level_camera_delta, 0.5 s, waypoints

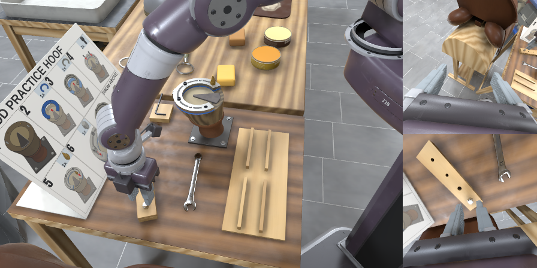R -167 626 392, 0 100 1, 95 0 -32, 29. L 252 401 31, -74 67 -11, -15 0 99, 94. Base. Camera 699, -4 74 67, 100 5 0

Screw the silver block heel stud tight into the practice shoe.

R501539500500499499500 L500500500 B500500500
